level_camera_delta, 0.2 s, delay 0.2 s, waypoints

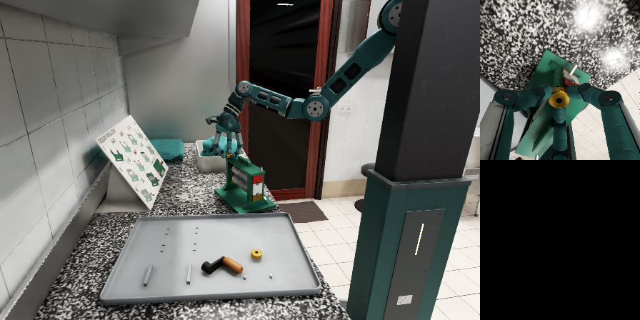R -41 354 1073, 1 100 0, 88 -1 48, 23, tips 0 -21 151, 16 9 151, -17 10 151. Base. Camera 1358, 0 33 94, 100 -1 0

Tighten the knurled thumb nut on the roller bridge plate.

R500499500500546501485t500519490i477486485m523487485 B500500500
